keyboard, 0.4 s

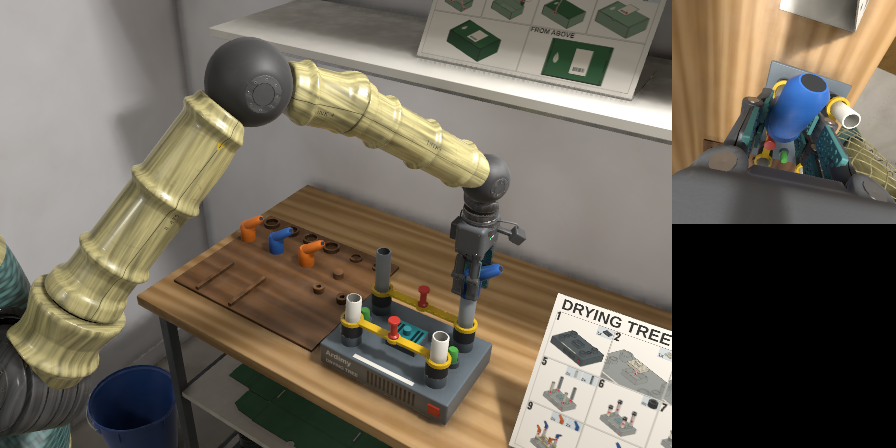R 262 761 980, 0 100 0, -58 0 -81, 38. Camera 988, 0 54 84, 100 0 0

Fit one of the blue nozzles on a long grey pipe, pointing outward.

> f8 x8
